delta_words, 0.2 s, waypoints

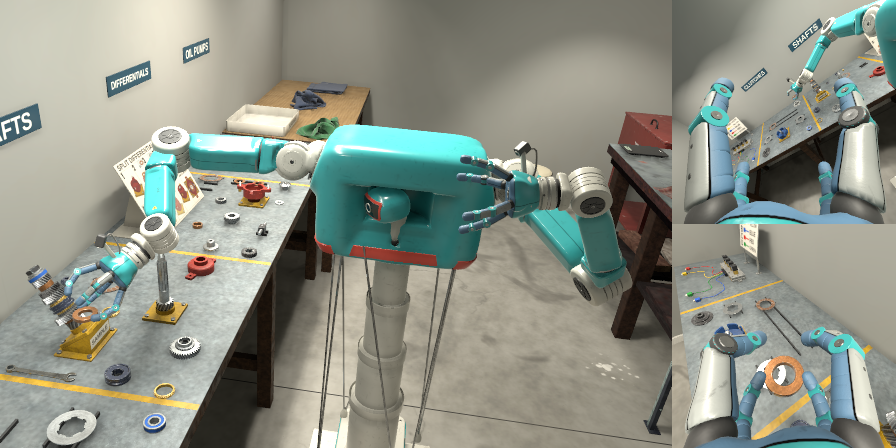R -481 689 997, -59 45 -67, -32 64 70, 60, tips 0 -34 123, 33 0 123, 0 39 124, -39 0 124. L 262 392 970, -98 14 12, 10 -12 99, 126, tips 0 73 123, 73 0 123, 0 -73 123, -73 0 123. Base. Camera 957, 3 43 90, 100 -6 0

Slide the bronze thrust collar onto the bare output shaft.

R right 0 tipaway 0 close 15t500500500i501500500m500461483r538500484 L right 0 tipaway 0 B483500500
